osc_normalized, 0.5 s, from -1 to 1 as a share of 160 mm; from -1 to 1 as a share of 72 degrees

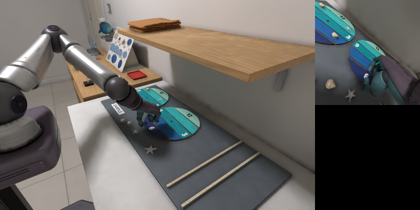R 482 3 33, 0 0 -100, 100 2 0, 11, tips 17 29 106, 18 65 107, 7 44 67, -10 40 60, -21 39 54. Base. Camera 224 -547 492, 41 75 -52, 86 -50 -4

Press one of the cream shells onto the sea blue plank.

[-0.306, 0.349, 0.057, 0.006, 0.003, 0.414, 0.60, 0.004, -0.030, 0.006, -0.001, 0.024, 0.006, 0.000, 0.000, 0.028, 0.001, 0.003, 0.029, -0.002, 0.000, 0.018, 0.000, 0.000, 0.000]
